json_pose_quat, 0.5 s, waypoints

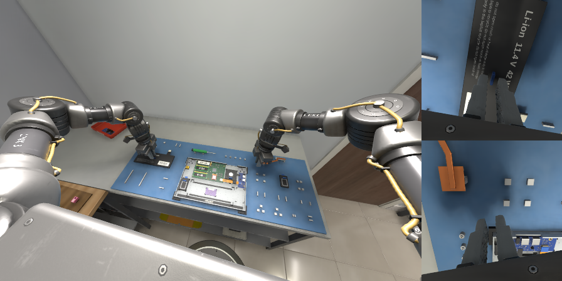R 571 -121 80, -1 0 -100, -96 -28 0, 13. L 497 445 57, 0 0 -100, 100 4 0, 13. Base. Head 14 48. Camera 126 20 692, 65 16 -74, 24 -97 0
{"right": {"position": [0.571, -0.121, 0.080], "rotation": [0.000, 0.801, -0.599, -0.003], "gripper": 0.013}, "left": {"position": [0.497, 0.445, 0.057], "rotation": [0.000, -0.692, -0.722, 0.002], "gripper": 0.013}, "base": [0.000, 0.000, 0.000], "head": [0.243, 0.836]}

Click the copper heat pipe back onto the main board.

{"right": {"position": [0.636, -0.208, 0.070], "rotation": [0.001, 0.847, -0.531, 0.000]}, "head": [0.241, 0.836]}
